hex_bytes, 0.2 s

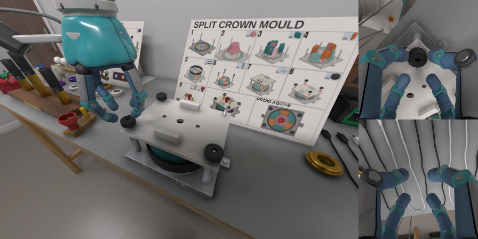R 497 104 103, 0 100 -1, 14 -1 -99, 35, tips 0 -24 123, 24 0 123, 0 24 123, -24 0 123. L -101 118 183, 0 100 0, -91 0 42, 35, tips 0 24 123, 24 0 123, 0 -24 123, -24 0 123. Base. Head 0 38. Camera 250, 0 62 79, 100 0 0

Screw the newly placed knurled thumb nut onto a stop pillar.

A0A92B8498027FB7A4B948008008008008008008008008008008008008057FC804800800800B96800800800800800800800800800800800800800800800800800
